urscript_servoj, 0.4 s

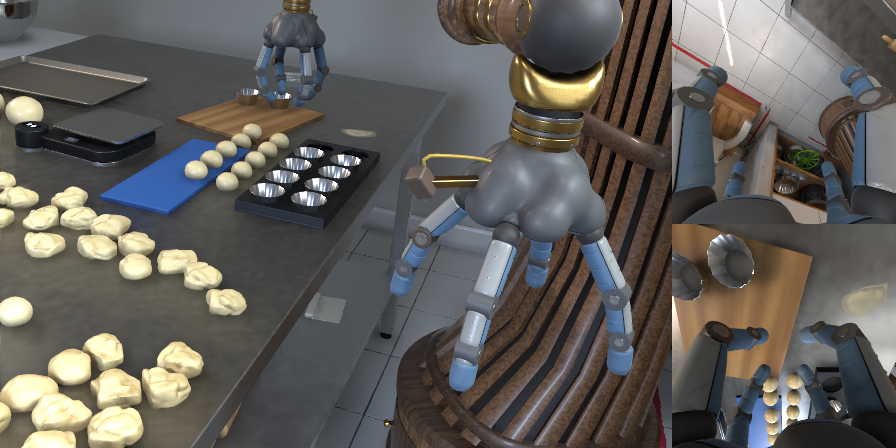R joints 84 49 -110 109 46 -88 -70, 520 -370 85, 0 0 -100, -21 98 0, 67, tips 0 -44 179, 44 0 179, 0 43 179, -44 0 179. L joints -1 49 79 87 -48 -97 55, 533 677 166, 0 0 -100, 71 -71 0, 195, tips 0 110 179, 110 0 179, 0 -110 179, -110 0 179. Torso joints 517. Base. Camera 887 1231 543, -27 -86 -42, -96 26 9
servoj([1.4701, 0.8632, -1.9152, 1.8939, 0.7960, -1.5277, -1.2190]) # right
rq_move(167) # right
set_thumb([0.000, -0.044, 0.179]) # right
set_index([0.044, 0.000, 0.179]) # right
set_middle([0.000, 0.043, 0.179]) # right
set_ring([-0.044, 0.000, 0.179]) # right
servoj([-0.0160, 0.8557, 1.3704, 1.5252, -0.8411, -1.6908, 0.9683]) # left
rq_move(0) # left
set_thumb([0.000, 0.110, 0.179]) # left
set_index([0.110, 0.000, 0.179]) # left
set_middle([0.000, -0.110, 0.179]) # left
set_ring([-0.110, 0.000, 0.179]) # left
set_torso([0.517])
set_base([0.000, 0.000, 0.0000])

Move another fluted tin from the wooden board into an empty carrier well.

servoj([1.5561, 0.9352, -1.8958, 1.7998, 0.8720, -1.4510, -1.3911]) # right
set_thumb([0.000, -0.043, 0.179]) # right
set_middle([0.000, 0.044, 0.179]) # right
set_ring([-0.043, 0.000, 0.179]) # right
set_base([0.000, 0.000, 0.0004])
